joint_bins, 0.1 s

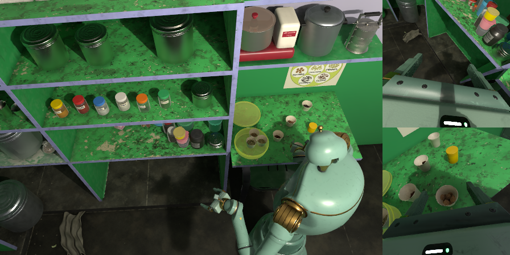R joints -35 7 -5 129 -20 -103 -62, 200 -404 113, 22 -80 -56, -97 -25 -1, 94. L joints -5 42 -23 126 15 -67 -113, 435 273 173, 82 0 -57, 0 -100 0, 110. Torso joints 509. Base. Camera 29 773 1800, 40 -41 -82, -77 -64 -6

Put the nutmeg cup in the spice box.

130 130 129 122 128 131 130 218 128 128 128 128 128 128 128 255 128 128 128 128
